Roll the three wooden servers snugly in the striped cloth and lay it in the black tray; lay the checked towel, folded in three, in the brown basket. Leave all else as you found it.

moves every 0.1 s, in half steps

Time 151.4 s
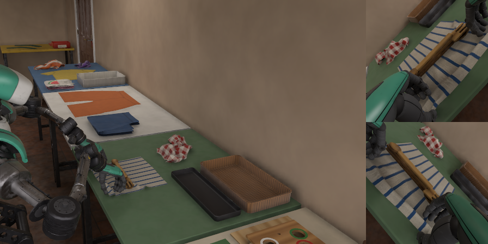C519 R437681572499600500573501568030t515524625i521569625m504569625r487570622l472572609e423646471 L410681620499600500403499474029t514476625i521432625m504432625r488430622l472428609e323630673

Ri501500501
Rt499500499 L497510500m500498501
R497510500 L497510500500500503500
Li501497501
Ri500501500
Rt500500501
hold
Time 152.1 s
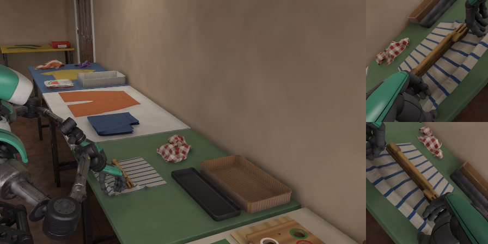C519 R437681572500600500573500568031t515524624i521569625m504569625r487570622l472572609e423646471 L410681620500600500403500474030t515476625i521432626m504431625r488430622l472428609e323630673

L498510501500500503500
L498510501501500502500i500497500m500498500
Rt501500500
hold
L500510500
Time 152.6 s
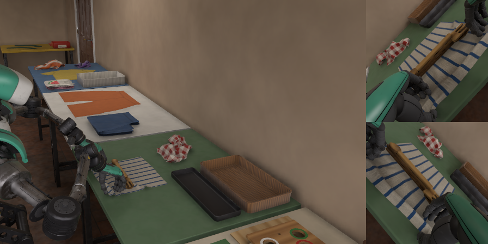C519 R437681572500600500573500568030t515524625i521569625m504569625r487570622l472572609e423646471 L409681620500600501403501474030t515476624i521431625m504430625r488430622l472428609e323630673

L500510500498500501500t499500500
hold
hold
Lm500500501
R501510502t500506500i500495500m500495500r500494500l500495500 L503510503500500503500t500495500i500504500m500504500r500505500l500505500
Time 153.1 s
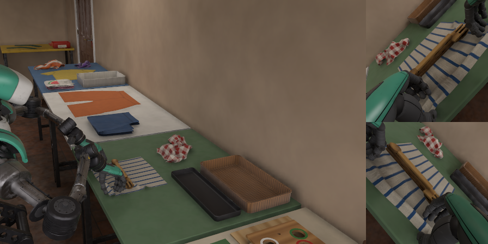C519 R437681572500600500573500568030t515524625i521569625m504569625r487570622l472572609e423646471 L410681620501600500403501474030t515476624i521431625m504430625r488430622l472428609e323630673

R504510505 L507510502m500505500
R508510506i500495500m500495500r500494500l500495500 L508510504i500504500m500505500r500505500l500505500
R507510505498500501500t500506500i500495500m500495500r500494500l501494500 L508512504t500494500i500504500m500505500r500505500l500505500
R507510505500500500500t500507499i500495500m500495500r500494500l501494500 L508510504i500504500m500505500r500505500l500505500
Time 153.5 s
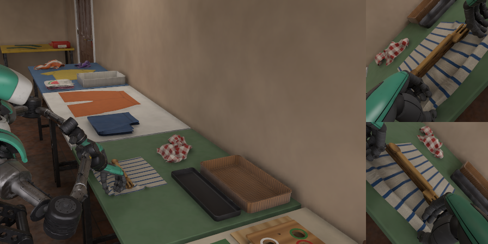C519 R438681573499600500573501568021t515527625i521563626m504563625r487562622l472565609e423646472 L411681621500600500403500475023t514475625i521436625m504436625r488437622l472435609e324630673

R507510505t500508499i500495500m500495500r500494500l500495500 L508510504t501493499i500504500m500505500r500505500l500505500
R508510506502500499500t500509499i500494500m500495500r500494500l500495500 L509512505502500499500t501491499i500504500m500505500r500505500l500505500
R508510506i500494500m500495500r500494500l500495500 L509510505i500504500m500505500r500505500l500505500
Rt501508499i500494500m500495500r500494500l500495500 L507510505500498497500i500504500m500505500r500505500l500505500
